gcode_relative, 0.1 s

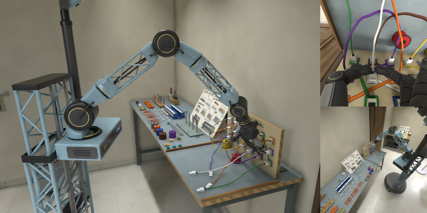R 901 179 126, 38 21 -90, -44 90 2, 7, tips 0 -17 158, 30 125 157, 0 13 160, -30 124 157. Base. Camera 555 -997 719, -12 95 -29, 99 11 -4

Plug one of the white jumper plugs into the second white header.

G91 G1 X0.7 Y1.2 Z-0.4 A0.0 B0.0 C0.0 S0.0
M100 (middle) 0.0 -1.5 0.0
